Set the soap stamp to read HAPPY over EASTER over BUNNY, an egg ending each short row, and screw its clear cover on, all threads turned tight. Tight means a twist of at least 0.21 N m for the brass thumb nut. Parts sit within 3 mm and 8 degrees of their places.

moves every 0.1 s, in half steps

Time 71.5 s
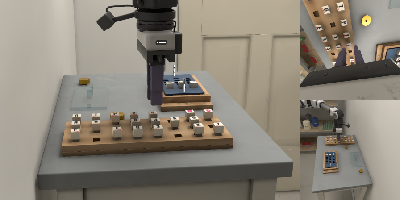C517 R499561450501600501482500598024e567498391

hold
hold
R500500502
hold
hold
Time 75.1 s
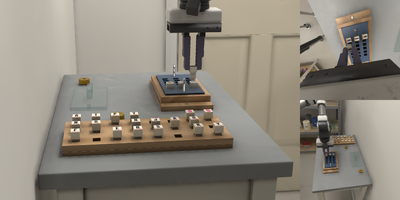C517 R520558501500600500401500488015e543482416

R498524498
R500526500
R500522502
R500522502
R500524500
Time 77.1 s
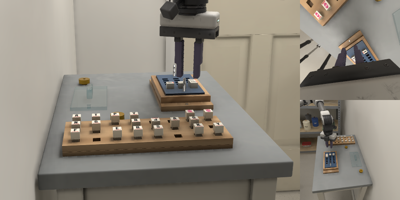C517 R516558479500600500407500537024e556485401

R483500411498574500500
R483500413498574502500
R483500413498576502500
R483502411500576500500
R482502407498574500500
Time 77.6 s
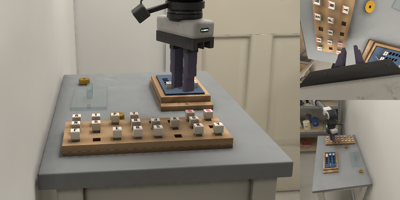C517 R511558457500600501449500586024e570490390

R482506405498568500500
R483512413498562500500
R490524438498544500500
R495530466500528500500
R498522490
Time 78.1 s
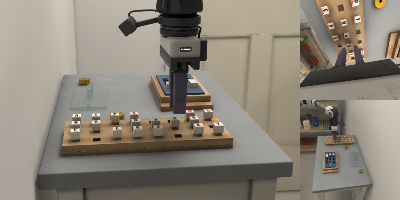C517 R508563441500600501487499599024e579495385

R498508498
hold
hold
R500510500
R500520500
R500524502
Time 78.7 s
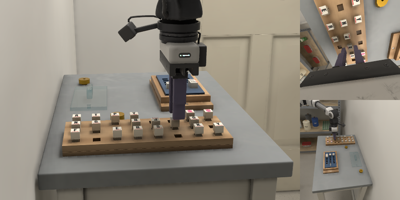C517 R508565441500600500487500599024e579497385

R500518502500500500476
hold
hold
R500500500
hold
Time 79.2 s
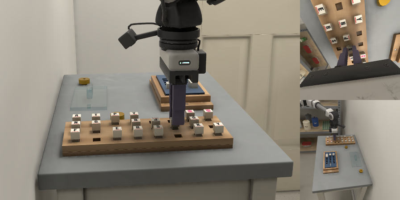C517 R508567441500600500487500599015e579498385

hold
R500496500
R500470500500498500500
R500442506500492500500
R499428536500468500500
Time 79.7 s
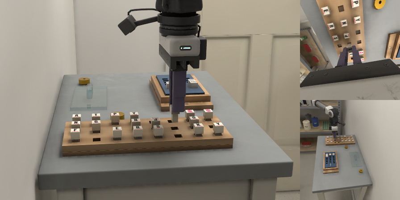C517 R508560442500600500483500599015e579495385

R499434570500444500500
R499458592500430500500
R498482596500426500500
R496498594502424500500
R497500592502422500500
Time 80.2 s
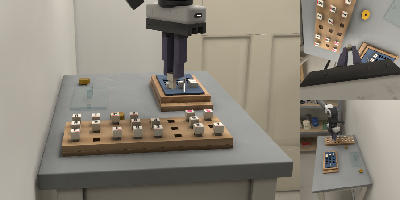C517 R508552465500600500428500570015e566486394

R499500592502422500500
R499500592502424500500
R498500594502424500500
R498502598502426498500
R498506600500432500500
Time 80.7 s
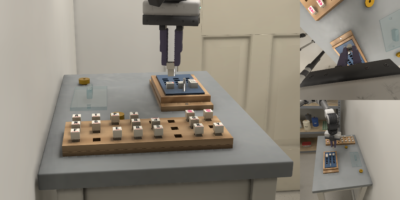C517 R507553489500600500401500511015e550480408

R498512594500442500500
R498526560502462500500
R499534524502482500500
R500526502
R500510498
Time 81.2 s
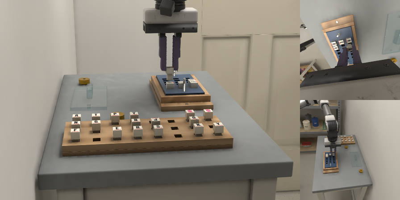C517 R507558500500600500401500488015e542481418

hold
hold
R500512500
R500524500
R500526500
R498522500
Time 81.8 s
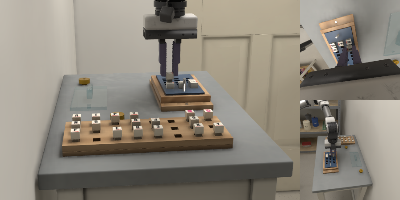C517 R507562499500600500401500488015e541483418

R500522500
R500526500
R500518500
hold
hold
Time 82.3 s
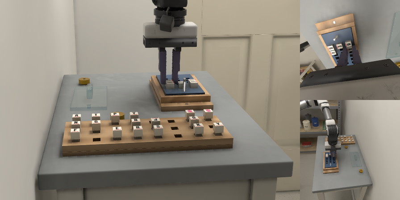C517 R507566500500600500401500488015e540484418

R500504500500500500510
R500504500500500500509
hold
hold
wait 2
R500482500
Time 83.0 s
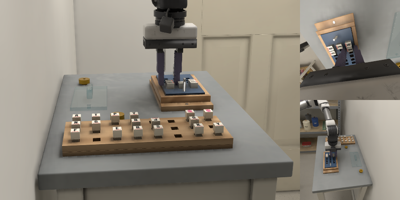C517 R507566500500600500401500488024e540485418

R500452500
R483444477500514500500
R452464438500538500500
R429490407500560500500
R426502401500572500500
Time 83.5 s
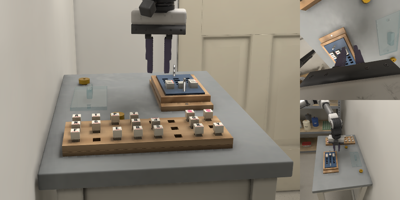C517 R499558489500600500401500511024e545483413

R431502409498576500500
R437500416498576500500
R439500420498578500500
R439502418500578500500
R437502418500576502500
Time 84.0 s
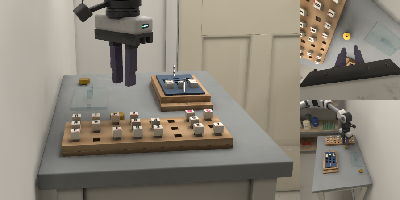C517 R482558467501600500429500571024e548490406

R435500413500576502500
R435504415498572502500
R437510418498566500500
R450520434498552500500
R469530461498534500500
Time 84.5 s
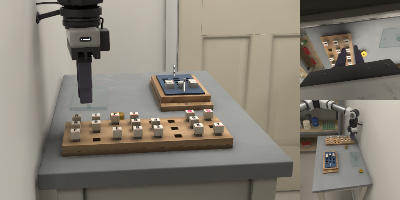C517 R467560447501600500480500598024e547496406

R487528483500518502500
R496516496
R500504498
hold
hold
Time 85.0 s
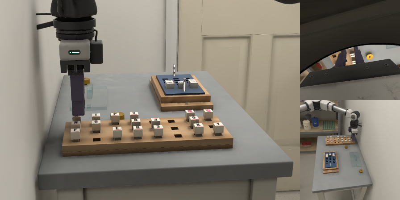C517 R465563445500600500488500599024e547499406

hold
R498506502
R498514504
R498516502
R500512500498500500476
R500506500
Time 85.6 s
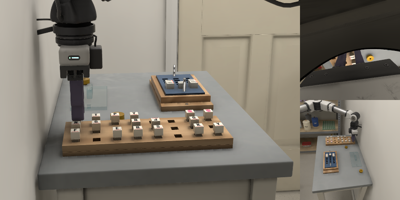C517 R465566445500600500488500599024e546500406

R500502502500500500500
hold
hold
hold
R500494500
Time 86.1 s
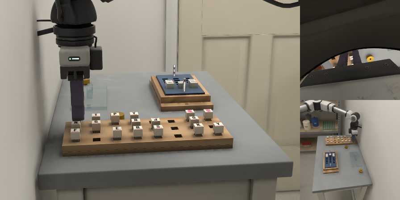C517 R465566445500600500488500599015e546500407

R500468500500498500500
R506438506500490500500
R531426533500470500500
R558434566500446500500
R577460587500430500500
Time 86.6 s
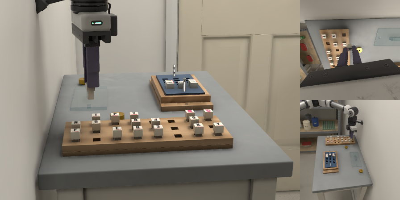C517 R472552454499600499462500592015e549492406

R582484595502424498500
R581498593502422498500
R579500593502420498500
R579500591502420500500
R579500591502420500500
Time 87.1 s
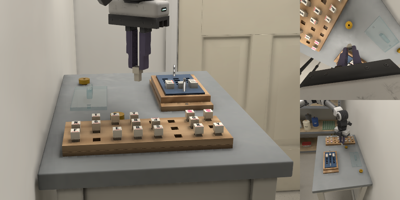C517 R493551477499600500412500547015e550484407

R583500593502422500500
R584502597502424498500e479482531
R581506593502432498500e471502533
R571512583502444498500e469506533
R544526552500466500500
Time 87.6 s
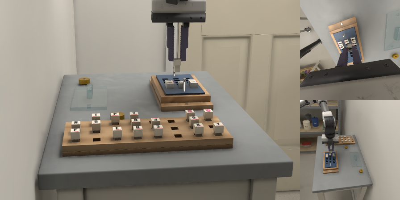C517 R512553499500600500400500491015e544480415

R517534521500486500500
R502528502
hold
hold
hold
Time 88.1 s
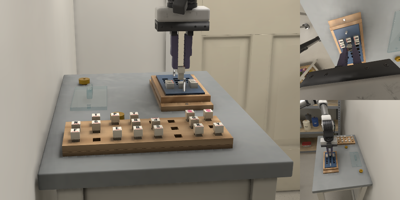C517 R513557500500600500401500488015e542482416

R500512500
R500524498500498500500
R502526500
R502520500
R500518500
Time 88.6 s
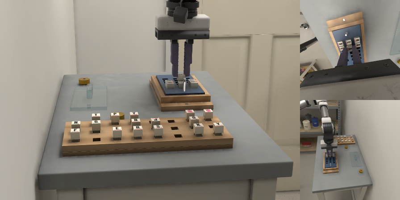C517 R513562500500600500401500487015e542484417

R500518500
hold
R500504500
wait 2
R500500500500500500510
R500500500500500500509
hold
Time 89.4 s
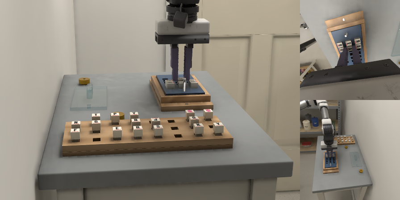C517 R513564500500600500401500487015e541485417

hold
hold
hold
R498486498500502500500
R498460494
R487452467500516500500
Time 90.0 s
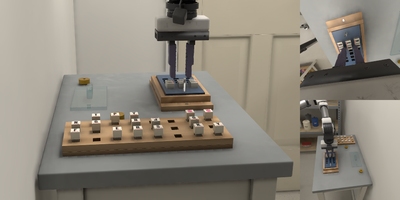C517 R513561500500600500401500488024e542483416

R473472427500542500500
R462494396500564500500
R462502394500572500500
R466500403500574500500
R467500409498574500500
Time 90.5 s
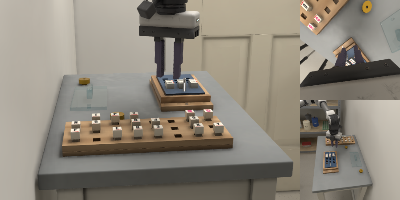C517 R505557478500600501408500538024e554486402

R467500411498576500500
R467500411498576500500
R467500411500576500500
R468502407500574502500
R468504407498570502500
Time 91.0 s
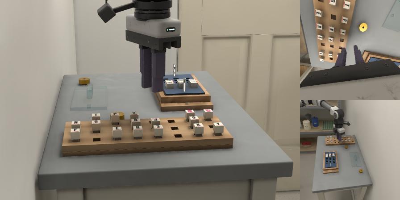C517 R497557455500600501450499587024e564492394

R467510409498564500500
R473520427498552500500
R484530455500534500500
R493528482500518500500
R498514496
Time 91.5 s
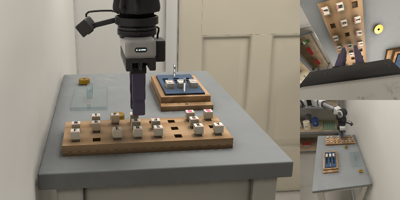C517 R491562439501600501487500599024e567497391

R500504500
hold
hold
R500512502
R502522502
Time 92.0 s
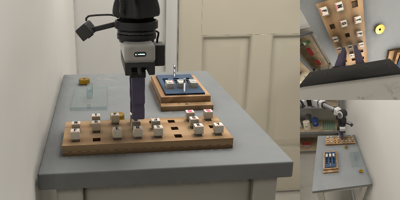C517 R491564439500600500487500599024e567497391

R502524500
R500518498500500502476
R500510500
hold
hold
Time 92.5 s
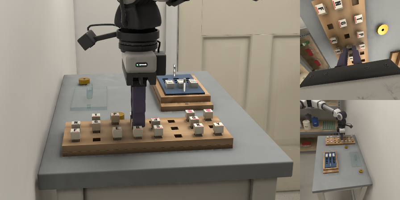C517 R491567439500600500487500599015e567499390

hold
hold
R500494500
R500468500500498500500
R502440508500492500500
R516426541500470500500
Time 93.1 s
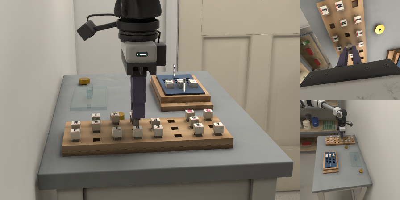C517 R491561440499600500485500599015e568496391

R533434577500448498500
R542458604500432498500
R546482612500426498500
R546498610502422500500
R546500606502422500500
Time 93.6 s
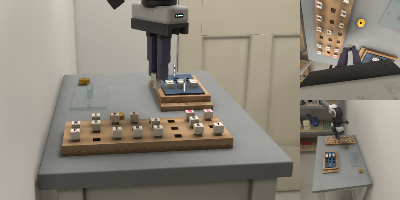C517 R502552464500600499434500575015e562486396

R546500604502422500500
R544500606502422500500
R546500610502420498500
R548502614502422498500
R546506610502432500500e441496566
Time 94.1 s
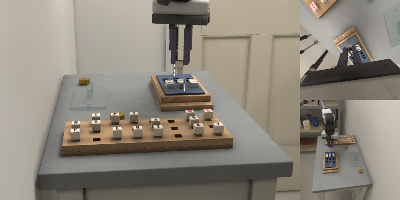C517 R513552491500600500401500517015e549479410

R540514596500444500500e444518556
R526526561502464500500e458530540
R511534526500480500500
R504524506
R502510502
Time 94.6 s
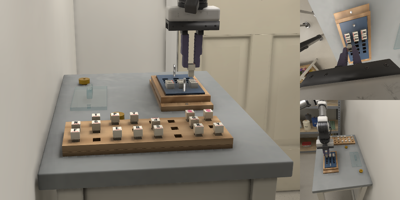C517 R519558505500600499401500487015e540483419

hold
hold
R500512500
R500522500
R500526500
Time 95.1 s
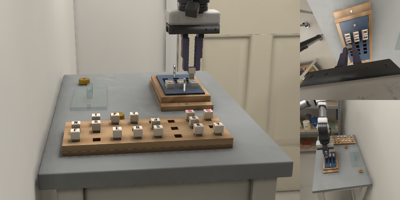C517 R519560505500600500401500488015e540484419

R500522500
R500524500
R500526500
R500518500
hold
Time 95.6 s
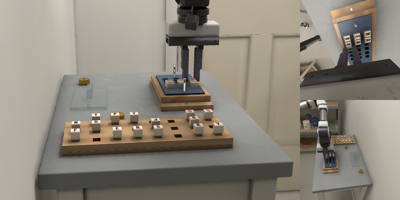C517 R519566505500600500401500488015e539487419

hold
R500502500502500500510
R500502500502500500509
hold
hold
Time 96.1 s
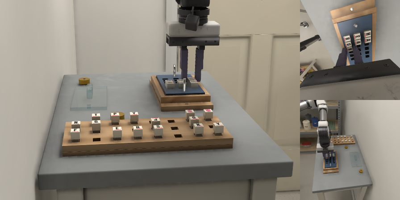C517 R519566505500600500401500488024e539487419

hold
hold
R500482500
R500450500
R491442472500486500500
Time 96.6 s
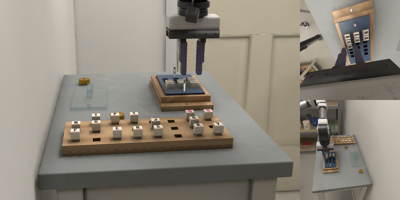C517 R519560505499600501401500487024e540485419

R475466425500462498500
R464492391500440498500
R462500384500428500500
R466500393498424500500
R468500399498424500500
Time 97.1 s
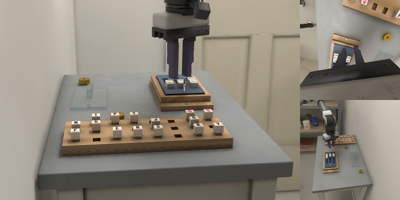C517 R511558479500600500423500436024e555481404

R468500403500424500500
R470500405500424500500
R468500403500424500500
R468500399500424500500
R468504397500428500500
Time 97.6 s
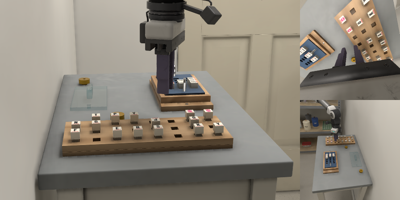C517 R503558454500600500480500402024e567478395

R468508401500438500500
R475518421500452500500
R484528451498468500500
R493528480498484500500
R498514494
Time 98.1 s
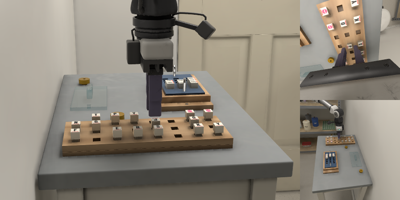C517 R498563440500600500512500401024e572480392

R500504498
R500500500500500500500
hold
R500506502
R500516502
R500522502
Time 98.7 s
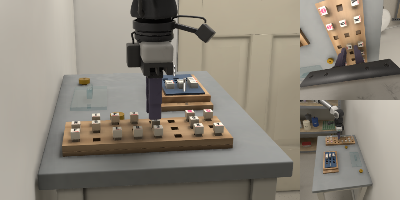C517 R498564440500600500513500401024e571481392

R500520502
R500514500500500500476
hold
R500502500
hold
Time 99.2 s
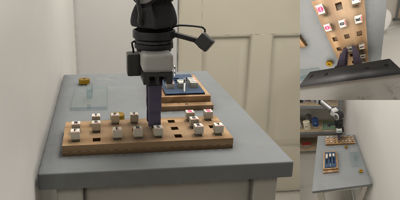C517 R498567440500600500513500401015e570483392

hold
hold
R500484500
R500454500500502500500
R503432520500520500500
R508426560500546500500e490498506
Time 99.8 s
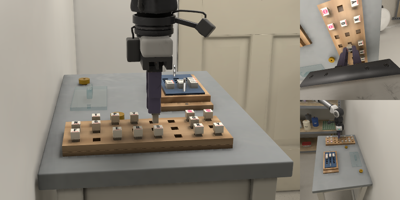C517 R498560441500600500508500400015e572479393

R510444592500566500500e470516511
R512472605500574500500
R514492607500576500500
R514500605500576500500
R512502601500578500500
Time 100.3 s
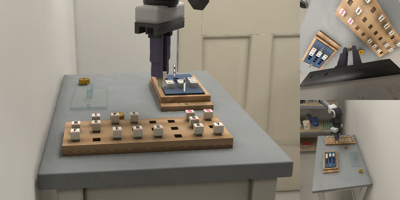C517 R502552466500600500447500415015e561482399

R512500599500578500500
R514500603500576500500
R516500609502576500500
R514504609502572500500
R512508605500562500500
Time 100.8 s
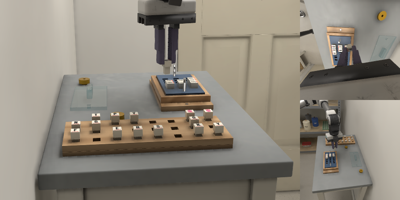C517 R505552493500600500406500467015e545485412

R511520580500544500500
R506532542500524500500
R502532512
R500518500500502500500
hold
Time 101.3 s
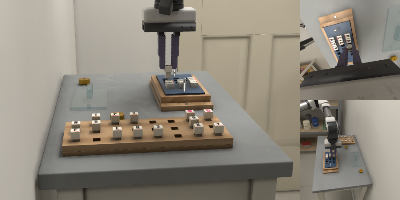C517 R506558503500600500401500488015e538488419

hold
hold
R500512500
R500522500
R502526502
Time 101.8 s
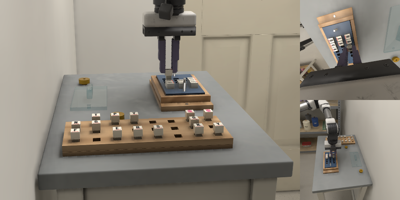C517 R506561504500600500401500488015e538489420

R500522500
R500522500
R500526500
R500518500
hold
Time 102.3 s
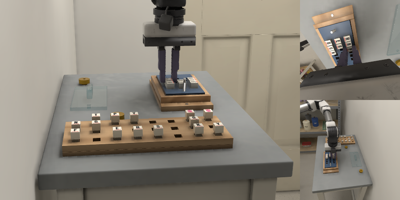C517 R507566504500600500401500488015e537492420

hold
R500502500500500500510
R500502500500500500509
hold
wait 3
R500482500
